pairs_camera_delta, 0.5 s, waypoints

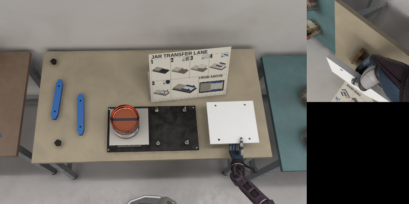R 433 186 1560, 14 -99 6, 5 6 100, 9, tips 12 28 103, 17 49 104, 3 51 107, -10 50 102, -23 47 92. Base. Camera 1608, 3 -38 -93

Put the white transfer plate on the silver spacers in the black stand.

position x=-22 y=-3 z=-44 rotation rx=+1.7 ry=-2.3 rz=+1.0 grip=-9 thumb thumb_x=+4 thumb_y=+31 thumb_z=-16 index index_x=+0 index_y=-13 index_z=-5 middle middle_x=+2 middle_y=-19 middle_z=-10 ring ring_x=+0 ring_y=-4 ring_z=-1 little little_x=+0 little_y=-2 little_z=-1 | base forward=+0 left=+0 turn_left=+0.0
